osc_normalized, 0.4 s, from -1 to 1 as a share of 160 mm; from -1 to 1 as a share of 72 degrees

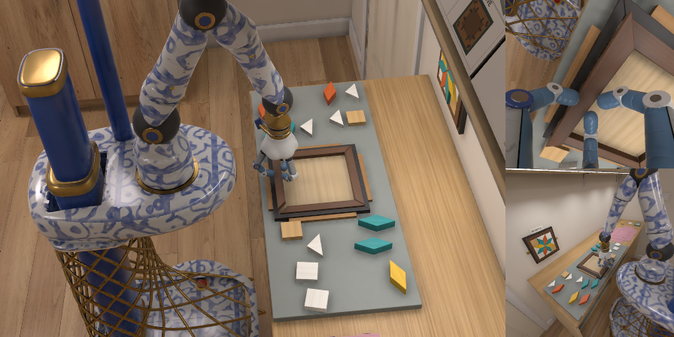R 344 17 852, -1 0 -100, 100 0 -1, 23, tips 0 -23 133, 14 10 131, -15 10 131. Base. Camera 283 -1316 2230, 0 70 -71, 100 -6 -7

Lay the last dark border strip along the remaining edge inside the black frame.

[-0.003, 0.000, -0.039, -0.012, 0.015, 0.001, 0.89, 0.000, 0.000, 0.000, 0.000, 0.000, 0.000, 0.000, 0.000, 0.000, 0.000, 0.000, 0.000]
